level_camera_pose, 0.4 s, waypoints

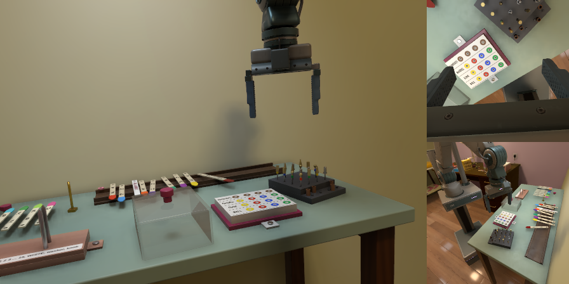R 136 43 612, 0 100 -1, 97 0 -25, 110. Camera 232, -1 16 99, 100 8 0
R534511403500600499597500475110

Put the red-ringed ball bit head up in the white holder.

R541521405500600499597500474110
